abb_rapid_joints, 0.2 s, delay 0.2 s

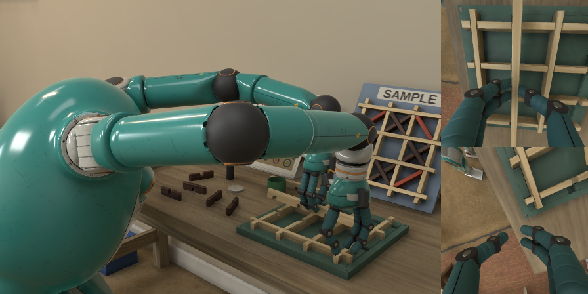R joints 120 81 -94 94 104 -80 20, 545 -324 873, -1 0 -100, 96 27 -1, 20, tips 0 -19 145, 12 18 147, -12 18 146. L joints 128 16 -92 48 -68 84 93, 567 -101 865, -5 -2 -100, 81 59 -6, 6, tips 0 13 145, 12 -10 146, -12 -10 146. Torso joints 375. Base. Camera 162 -1109 1320, 16 95 -28, 99 -16 0
T_ROB_R: MoveAbsJ [119.7,81.2,-93.9,93.7,104.2,-80.3,20.3], vmax, fine, tool0;
T_ROB_R: g_MoveTo 19.9;
T_ROB_R: Set_thumb [0.0,-19.2,145.2];
T_ROB_R: Set_index [11.5,18.1,146.7];
T_ROB_R: Set_middle [-11.5,17.5,146.4];
T_ROB_L: MoveAbsJ [128.3,15.9,-91.9,48.0,-67.9,84.1,92.9], vmax, fine, tool0;
T_ROB_L: g_MoveTo 5.7;
T_ROB_L: Set_thumb [0.0,12.9,144.8];
T_ROB_L: Set_index [11.5,-10.4,146.0];
T_ROB_L: Set_middle [-11.5,-9.5,145.8];
Set_torso [375.1];
Set_base [0.0,0.0,0.0];

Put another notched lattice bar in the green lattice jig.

T_ROB_R: MoveAbsJ [118.9,81.8,-93.7,90.5,104.1,-80.9,19.5], vmax, fine, tool0;
T_ROB_R: g_MoveTo 20.1;
T_ROB_R: Set_thumb [0.0,-19.1,145.3];
T_ROB_R: Set_index [11.5,18.3,146.8];
T_ROB_R: Set_middle [-11.5,17.9,146.5];
T_ROB_L: MoveAbsJ [127.1,12.8,-92.4,44.5,-68.7,83.0,92.3], vmax, fine, tool0;
T_ROB_L: g_MoveTo 0.0;
T_ROB_L: Set_thumb [0.0,-9.7,133.3];
T_ROB_L: Set_index [11.5,8.2,136.3];
T_ROB_L: Set_middle [-11.5,13.1,133.2];
Set_base [-0.1,0.1,0.0];
